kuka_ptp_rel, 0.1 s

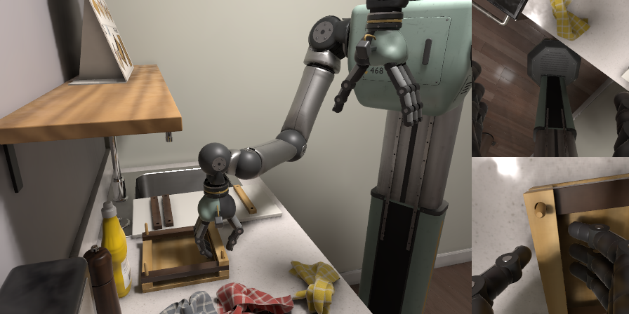R joints 23 5 -16 82 40 -107 9, 574 -216 966, 0 1 -100, 83 -56 -1, 37, tips 0 -28 145, 23 26 147, 0 26 147, -23 26 147. L joints 133 23 -104 120 -73 36 -82, 406 64 1327, 0 0 -100, 0 -100 0, 126, tips 0 76 145, 23 -74 147, 0 -74 147, -23 -74 147. Torso joints 939. Base. Camera 1057 343 1465, -66 -67 -33, -71 70 -1

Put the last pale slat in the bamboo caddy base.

R: PTP_REL {A1 0.07, A2 0.17, A3 -0.15, A4 0.28, A5 -0.02, A6 -0.35, A7 0.14}
R: GRIP(36.3)
